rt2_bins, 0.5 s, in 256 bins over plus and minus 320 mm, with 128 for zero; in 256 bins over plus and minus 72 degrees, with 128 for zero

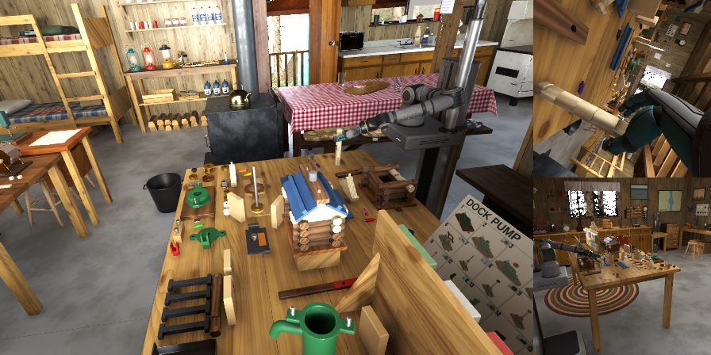R 506 139 957, 44 -76 -48, 86 50 0, 52, tips 12 7 104, 18 72 106, 3 71 105. Base. Camera 997 1499 1545, -7 -87 -49, -99 11 -6

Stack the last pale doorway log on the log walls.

0 128 128 121 105 114 129 91 128 128 128 128 128 128 128 128 128 128 128 128
